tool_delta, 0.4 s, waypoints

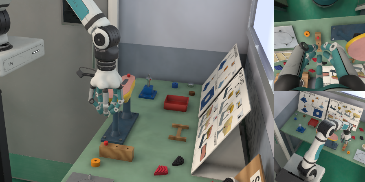R -86 490 1036, 1 100 1, 95 -1 32, 23, tips 0 -20 147, 19 -6 147, 12 16 147, -11 16 146, -19 -6 147. Base. Camera 1521, 1 37 93, 100 -3 0

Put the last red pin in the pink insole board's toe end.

R493495590500499500499t500500500i501500499m500500500r500500500l500500500 B500500500
